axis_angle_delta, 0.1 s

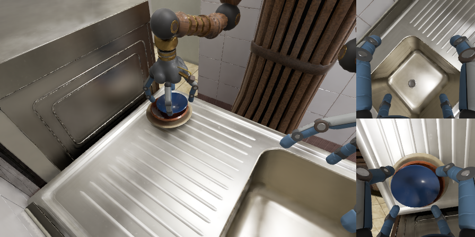R 514 -180 88, 0 0 -100, 69 -72 0, 129, tips 0 -76 179, 74 0 179, 0 72 179, -74 0 179. L 574 356 242, 50 -20 -84, 5 -96 26, 195, tips 0 110 179, 110 0 179, 0 -110 179, -110 0 179. Camera 890 276 593, -46 -51 -73, -72 70 -4

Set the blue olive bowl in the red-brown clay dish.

right position: 0.0 0.1 2.2; rotation: 0.71 -0.70 0.03 0.2; gripper: 15.8; thumb: 0.0 -1.5 0.0; index: 1.6 0.0 0.0; middle: 0.0 1.8 0.0; ring: -1.6 0.0 0.0
left position: 0.0 0.0 0.0; rotation: 0.55 -0.83 -0.04 0.1
